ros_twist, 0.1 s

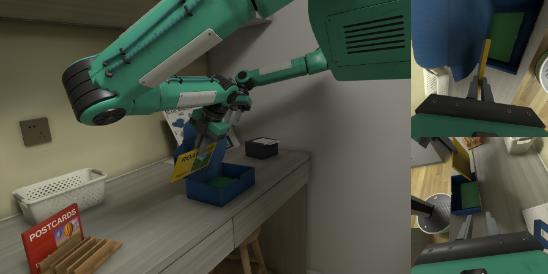R 682 -138 211, -14 62 -77, 97 24 1, 31. L 546 128 184, 47 12 -87, -85 -20 -49, 8. Base. Camera -140 622 412, 78 -59 -22, -62 -78 -8

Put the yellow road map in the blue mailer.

right_twist: {linear: {x: 0.000, y: 0.000, z: 0.000}, angular: {x: 0.00, y: 0.00, z: 0.00}}
right_gripper: {position: 0.031}
left_twist: {linear: {x: 0.013, y: -0.256, z: -0.067}, angular: {x: 0.17, y: -0.61, z: 0.00}}
left_gripper: {position: 0.000}
cmd_vel: {linear: {x: 0.000, y: 0.000}, angular: {z: 0.00}}
